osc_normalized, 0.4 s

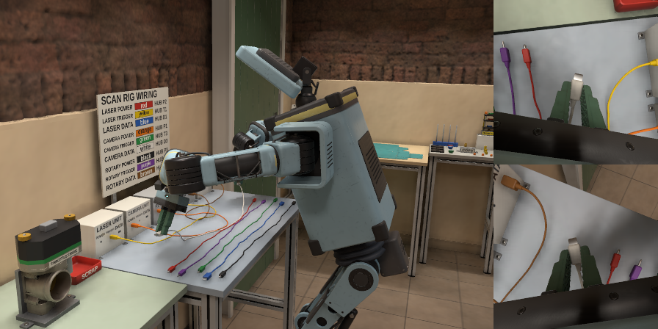R 468 -328 909, 24 -34 -91, -81 -59 0, 16. L 463 318 910, 15 39 -91, 93 -36 0, 16. Base. Camera -290 1531 1454, 35 -91 -23, -93 -36 1

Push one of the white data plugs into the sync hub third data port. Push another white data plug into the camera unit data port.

[0.209, 0.155, 0.018, 0.000, 0.001, 0.349, 1.00, 0.215, -0.285, 0.024, 0.004, 0.004, -0.431, 1.00, 0.000, 0.000, 0.000]
